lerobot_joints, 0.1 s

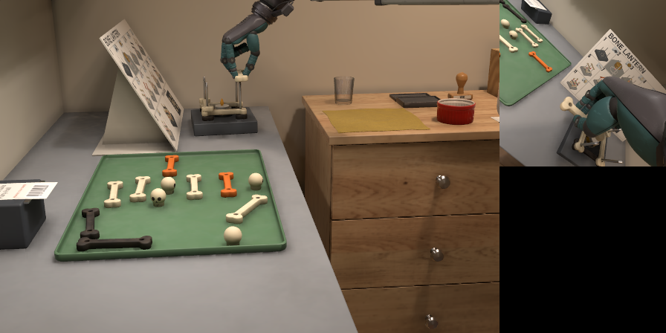R joints 21 88 153 33 -67 -62, 726 -149 164, 1 1 -100, 83 56 1, 9, tips 16 36 121, 24 61 122, 6 59 123, -8 28 65, -17 31 57. Torso joints 709. Base. Camera 110 1231 431, 38 -87 -31, -92 -39 -2
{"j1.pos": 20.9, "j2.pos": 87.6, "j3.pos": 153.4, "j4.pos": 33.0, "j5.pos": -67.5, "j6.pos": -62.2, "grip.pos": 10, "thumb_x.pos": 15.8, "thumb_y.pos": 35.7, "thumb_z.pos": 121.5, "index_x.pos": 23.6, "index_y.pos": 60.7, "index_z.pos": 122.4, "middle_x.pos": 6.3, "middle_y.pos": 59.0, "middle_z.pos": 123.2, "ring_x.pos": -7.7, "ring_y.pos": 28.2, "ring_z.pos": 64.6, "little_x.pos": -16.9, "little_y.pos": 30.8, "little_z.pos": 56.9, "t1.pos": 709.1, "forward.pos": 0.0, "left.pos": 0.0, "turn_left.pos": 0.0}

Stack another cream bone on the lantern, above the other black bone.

{"j1.pos": 24.5, "j2.pos": 87.8, "j3.pos": 201.4, "j4.pos": 34.4, "j5.pos": -70.4, "j6.pos": -66.7, "grip.pos": 0, "thumb_x.pos": 16.4, "thumb_y.pos": 44.8, "thumb_z.pos": 118.0, "index_x.pos": 23.1, "index_y.pos": 57.1, "index_z.pos": 121.6, "middle_x.pos": 5.7, "middle_y.pos": 52.2, "middle_z.pos": 120.1, "ring_x.pos": -7.8, "ring_y.pos": 28.2, "ring_z.pos": 63.0, "little_x.pos": -16.3, "little_y.pos": 30.9, "little_z.pos": 57.6, "t1.pos": 709.1, "forward.pos": 0.1, "left.pos": -0.1, "turn_left.pos": 0.0}
